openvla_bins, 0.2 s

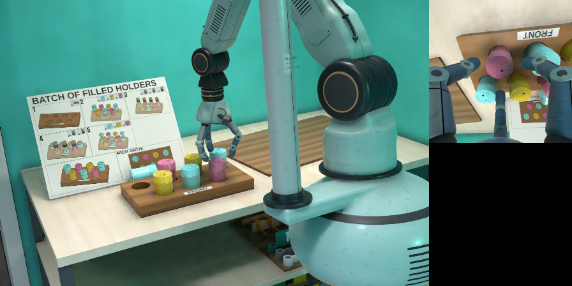R 4 24 1431, 6 94 34, -99 0 17, 68, tips 0 -42 146, 37 21 146, -37 21 146. Base. Camera 602, -5 -94 -33

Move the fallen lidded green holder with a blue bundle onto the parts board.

111 117 129 130 149 136 123 128 128 128 128 128 129 128 128 128 128 128 128
